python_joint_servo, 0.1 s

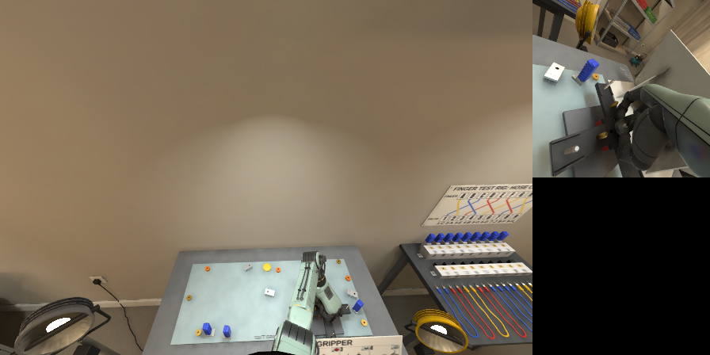R joints 18 21 57 -30 -102 115, 467 -231 86, -10 10 -99, -71 -71 0, 7, tips 12 37 129, 33 73 131, 8 53 91, -13 49 82. Torso joints 833. Base. Camera 117 6 1068, 80 5 -60, 7 -100 0
arm.servo_j([0.308, 0.370, 0.994, -0.516, -1.781, 2.003])
arm.gripper.move(0.007)
arm.move_thumb(0.012, 0.037, 0.129)
arm.move_index(0.033, 0.073, 0.131)
arm.move_middle(0.008, 0.053, 0.091)
arm.move_ring(-0.013, 0.049, 0.082)
torso.move(0.833)
base.move(0.000, 0.000, 0.000)

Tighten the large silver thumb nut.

arm.servo_j([0.309, 0.371, 0.991, -0.516, -1.780, 2.003])
arm.gripper.move(0.006)
arm.move_thumb(0.021, 0.037, 0.128)
arm.move_index(0.027, 0.072, 0.129)
arm.move_middle(0.008, 0.053, 0.092)
